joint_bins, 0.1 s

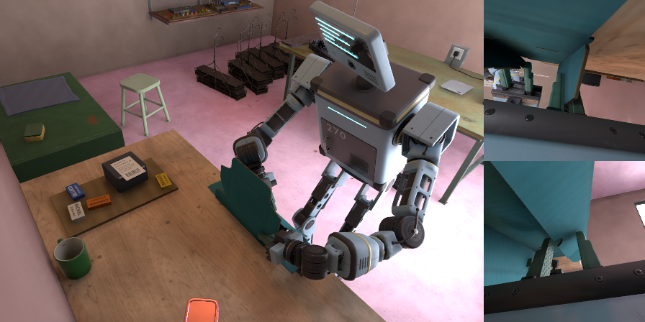R joints 70 9 -36 90 63 -90 141, 529 25 933, 4 64 -77, -100 1 -5, 37. L joints 81 25 -47 59 114 -73 102, 623 99 943, 1 -92 -40, 100 0 4, 3. Torso joints 431. Base. Camera 1120 537 1772, -51 -58 -63, -78 63 5

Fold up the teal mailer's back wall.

127 129 130 132 130 127 130 77 128 128 128 129 128 128 129 0 128 128 128 128
